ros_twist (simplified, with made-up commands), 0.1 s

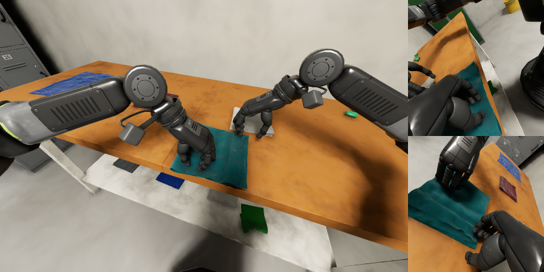R 500 -226 922, -4 -7 -100, 48 87 -8, 40, tips 15 19 125, 21 75 126, 4 74 125, -12 74 121, -27 77 109. L 423 -40 898, 2 7 -100, 31 95 7, 20, tips 15 -29 124, 21 -64 126, 4 -64 126, -13 -65 121, -27 -67 109. Head -10 30. Camera 204 -17 1213, 71 -15 -69, -16 -99 4

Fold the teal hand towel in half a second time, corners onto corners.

right_twist: {linear: {x: -0.003, y: 0.008, z: -0.040}, angular: {x: 0.00, y: 0.00, z: 0.00}}
right_gripper: {position: 0.040}
right_thumb: {thumb_x: 0.000, thumb_y: 0.000, thumb_z: 0.000}
right_index: {index_x: 0.000, index_y: 0.000, index_z: 0.000}
right_middle: {middle_x: 0.000, middle_y: 0.000, middle_z: 0.000}
right_ring: {ring_x: 0.000, ring_y: 0.000, ring_z: 0.000}
right_little: {little_x: 0.000, little_y: 0.000, little_z: 0.000}
left_twist: {linear: {x: 0.000, y: 0.000, z: 0.000}, angular: {x: 0.00, y: 0.00, z: 0.00}}
left_gripper: {position: 0.023}
left_thumb: {thumb_x: 0.000, thumb_y: 0.000, thumb_z: 0.000}
left_index: {index_x: 0.000, index_y: 0.000, index_z: 0.000}
left_middle: {middle_x: 0.000, middle_y: 0.000, middle_z: 0.000}
left_ring: {ring_x: 0.000, ring_y: 0.000, ring_z: 0.000}
left_little: {little_x: 0.000, little_y: 0.000, little_z: 0.000}
head: {pan: 0.00, tilt: 0.00}
